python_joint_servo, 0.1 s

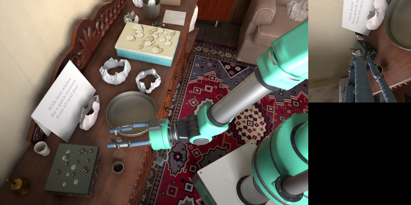R joints -62 -1 53 106 -1 -53 36, 384 666 138, 44 86 -27, 64 -51 -57, 50. Torso joints 152. Camera 44 699 871, 47 -26 -84, -47 -88 1
arm.servo_j([-1.078, -0.018, 0.931, 1.853, -0.016, -0.926, 0.635])
arm.gripper.move(0.050)
torso.move(0.152)

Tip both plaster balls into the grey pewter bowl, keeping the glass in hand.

arm.servo_j([-1.019, -0.027, 0.928, 1.867, -0.002, -0.907, 0.757])
arm.gripper.move(0.039)
